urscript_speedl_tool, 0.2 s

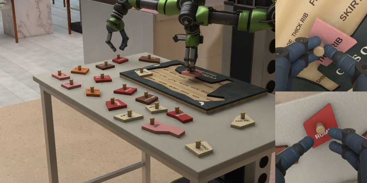R -106 555 2173, 9 100 3, 88 -9 47, 21, tips 0 -19 145, 12 18 146, -12 19 146. L 215 548 1805, -4 100 -9, 40 9 91, 2, tips 0 11 145, 12 -9 147, -12 -8 147. Base. Camera 1475, -1 34 94, 100 2 0

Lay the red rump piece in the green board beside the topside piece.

speedl(in_tool([0.008, -0.001, 0.015, 0.00, 0.00, 0.08]), a=5) # right
rq_move(213) # right
set_thumb([0.000, 0.000, 0.000]) # right
set_index([0.000, 0.000, 0.000]) # right
set_middle([0.000, 0.000, 0.000]) # right
speedl(in_tool([-0.001, 0.003, 0.015, 0.00, 0.00, 0.00]), a=5) # left
rq_move(255) # left
set_thumb([0.000, 0.000, 0.000]) # left
set_index([0.000, 0.000, 0.000]) # left
set_middle([0.000, 0.000, 0.000]) # left
set_base([0.000, 0.000, 0.00])
